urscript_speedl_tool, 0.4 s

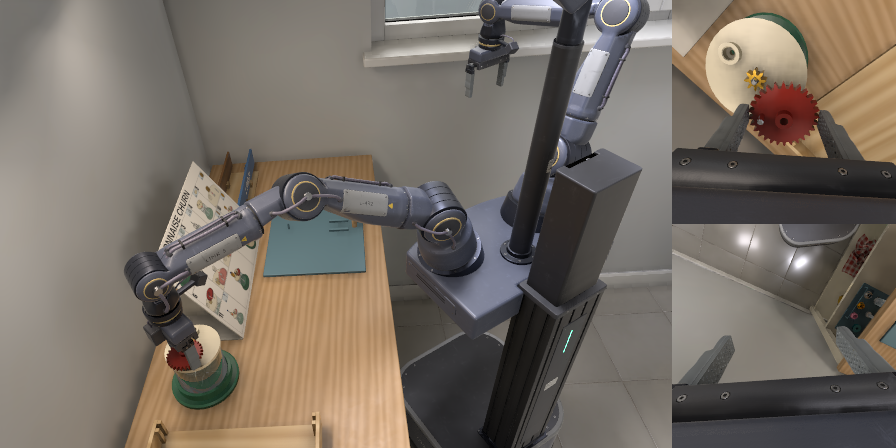R 394 663 1362, 0 100 0, -87 0 -50, 110. L -368 828 593, 0 100 0, 72 0 -69, 73. Base. Camera 1001, -4 65 76, 100 7 0

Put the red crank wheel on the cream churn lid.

speedl(in_tool([0.000, 0.000, 0.000, 0.00, 0.00, 0.00]), a=5) # right
rq_move(0) # right
speedl(in_tool([0.001, -0.003, 0.010, 0.00, 0.00, 0.04]), a=5) # left
rq_move(112) # left
set_base([0.000, 0.000, 0.000])
